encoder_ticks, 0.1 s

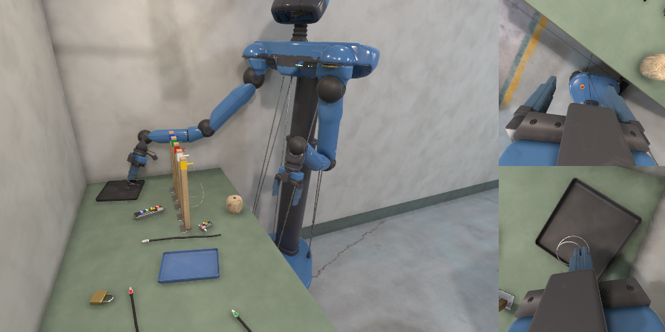R joints 35 37 52 20 -67 -44, 652 -525 68, 48 5 -88, 9 -100 0, 2. L joints 0 -19 143 0 -112 0, 329 216 149, 22 0 -98, 0 -100 0, 94. Torso joints 730. Base. Camera 1112 704 700, -68 -60 -42, -68 73 5
2441,2469,2640,2273,1282,1549,2,2049,1831,3678,2047,777,2048,94,730,0,0,2048

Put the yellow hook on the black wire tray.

2440,2479,2603,2277,1306,1539,0,2048,1832,3678,2047,777,2048,94,730,0,0,2048
